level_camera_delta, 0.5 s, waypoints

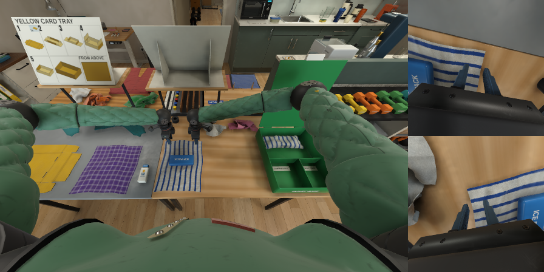R -47 729 523, 0 100 -3, 0 -3 -100, 33. L -222 730 524, 0 100 -3, 0 3 100, 33. Base. Head 0 52. Camera 762, 0 79 61, 100 0 0

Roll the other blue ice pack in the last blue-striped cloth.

R498521501500500500500 L500519501500500500500 B500500500 E500499
